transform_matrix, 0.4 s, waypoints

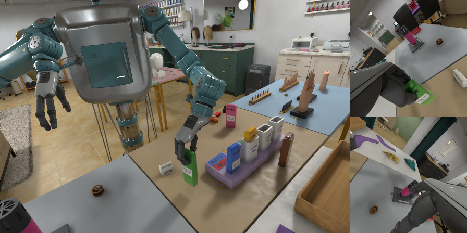R 462 -97 1100, 0 0 -100, 100 0 0, 96, tips 15 -12 123, 21 106 124, 4 106 125. L 566 279 949, 0 1 -100, -64 77 0, 19, tips 15 -30 124, 22 -63 125, 4 -64 125. Base. Camera 1006 220 1316, -89 7 -45, 12 99 -10
right matrix: 0.000 1.000 -0.001 0.462 1.000 0.000 0.000 -0.097 0.000 -0.001 -1.000 1.100; gripper: 0.096; thumb: 0.015 -0.012 0.123; index: 0.021 0.106 0.124; middle: 0.004 0.106 0.125
left matrix: -0.771 -0.637 0.002 0.566 -0.637 0.771 0.006 0.279 -0.005 0.003 -1.000 0.949; gripper: 0.019; thumb: 0.015 -0.030 0.124; index: 0.022 -0.063 0.125; middle: 0.004 -0.064 0.125
base: 0.000 0.000 0.000

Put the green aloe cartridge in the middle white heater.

left matrix: -0.648 -0.762 -0.002 0.556 -0.762 0.648 0.004 0.306 -0.002 0.004 -1.000 1.043; gripper: 0.004; thumb: 0.016 -0.047 0.119; index: 0.021 -0.053 0.122; middle: 0.004 -0.059 0.123
